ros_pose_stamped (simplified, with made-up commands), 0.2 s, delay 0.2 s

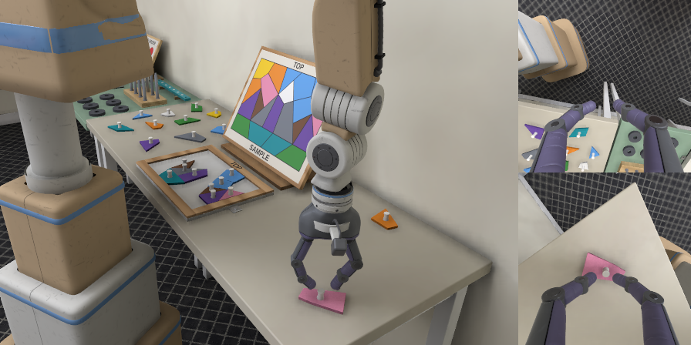R 9 -577 42, 0 0 -100, -43 90 -1, 23, tips 0 -20 146, 0 20 146. L 270 409 172, 0 0 -100, 26 97 0, 25, tips 0 21 146, 0 -21 146. Base. Camera -551 -731 528, 80 39 -45, 45 -89 2
right_pose: {position: {x: 0.0094, y: -0.5769, z: 0.0416}, orientation: {x: -0.222, y: 0.975, z: -0.003, w: 0.001}}
right_gripper: {position: 0.0231}
right_thumb: {thumb_x: 0.0000, thumb_y: -0.0201, thumb_z: 0.1461}
right_index: {index_x: 0.0000, index_y: 0.0195, index_z: 0.1463}
left_pose: {position: {x: 0.2701, y: 0.4095, z: 0.1716}, orientation: {x: -0.132, y: -0.991, z: -0.001, w: 0.002}}
left_gripper: {position: 0.0249}
left_thumb: {thumb_x: 0.0000, thumb_y: 0.0209, thumb_z: 0.1464}
left_index: {index_x: 0.0000, index_y: -0.0207, index_z: 0.1464}
base: {forward: 0.0000, left: 0.0000, turn_left: 0.000}

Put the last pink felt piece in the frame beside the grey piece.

right_pose: {position: {x: 0.0092, y: -0.5759, z: 0.0381}, orientation: {x: -0.222, y: 0.975, z: -0.003, w: 0.001}}
right_gripper: {position: 0.0227}
right_thumb: {thumb_x: 0.0000, thumb_y: -0.0202, thumb_z: 0.1461}
right_index: {index_x: 0.0000, index_y: 0.0196, index_z: 0.1463}
left_pose: {position: {x: 0.2702, y: 0.4094, z: 0.1716}, orientation: {x: -0.132, y: -0.991, z: -0.001, w: 0.002}}
left_index: {index_x: 0.0000, index_y: -0.0206, index_z: 0.1467}
base: {forward: 0.0000, left: -0.0001, turn_left: 0.000}
